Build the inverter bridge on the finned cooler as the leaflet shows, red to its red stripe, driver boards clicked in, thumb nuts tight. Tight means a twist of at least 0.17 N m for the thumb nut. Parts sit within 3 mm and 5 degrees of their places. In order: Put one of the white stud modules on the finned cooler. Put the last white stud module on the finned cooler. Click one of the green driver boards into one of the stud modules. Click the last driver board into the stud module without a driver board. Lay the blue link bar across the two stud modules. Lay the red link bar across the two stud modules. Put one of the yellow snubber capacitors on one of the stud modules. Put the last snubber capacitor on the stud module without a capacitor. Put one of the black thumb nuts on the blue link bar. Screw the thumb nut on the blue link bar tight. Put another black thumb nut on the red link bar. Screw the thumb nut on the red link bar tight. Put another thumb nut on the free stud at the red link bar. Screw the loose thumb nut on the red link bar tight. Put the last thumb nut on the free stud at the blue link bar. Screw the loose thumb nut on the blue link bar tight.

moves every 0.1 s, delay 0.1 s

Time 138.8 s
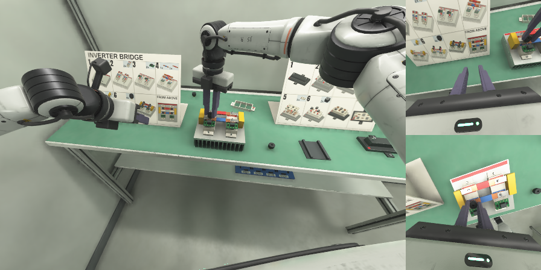C548 R506591363500600500577500436023e558516309 L446581343509577564599500486032e377540260

R500500500500551500500
R500500500500551500500
R500500500500550500500
R500500500500550500500
R500500500500547500514
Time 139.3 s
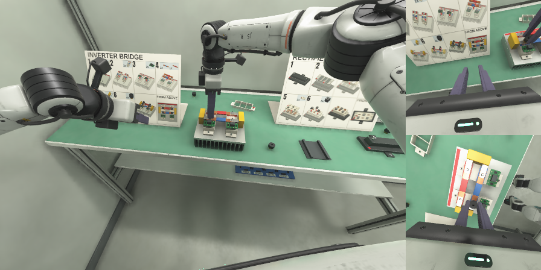C548 R506591363500600500491500400023e557513308 L446581343509577564599500486032e377540260

R500500500500530500508
hold
hold
hold
hold
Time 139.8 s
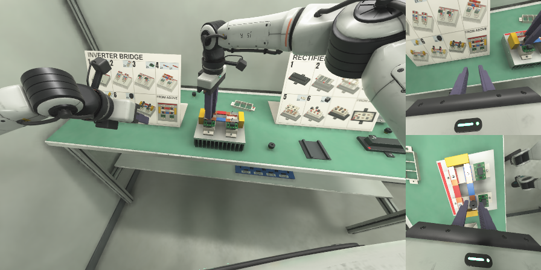C548 R506591363500600500456500410031e556512307 L446581343509577564599500486032e378540260

R500500500500496500500
R500500500500479500500
R500500500500460500500
R500501500500451500500
R500501500500449499500
